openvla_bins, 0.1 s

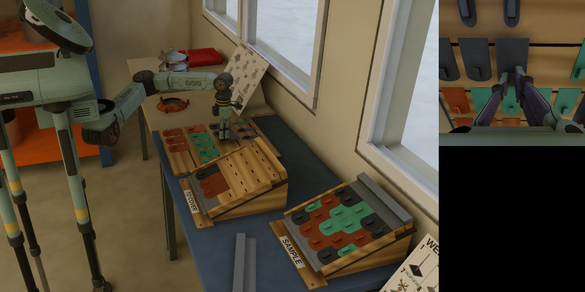R 18 -54 1883, 0 86 51, 29 49 -83, 11. Base. Camera 942, 0 -86 -50

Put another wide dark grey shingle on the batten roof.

127 122 115 128 128 128 1 128 128 128
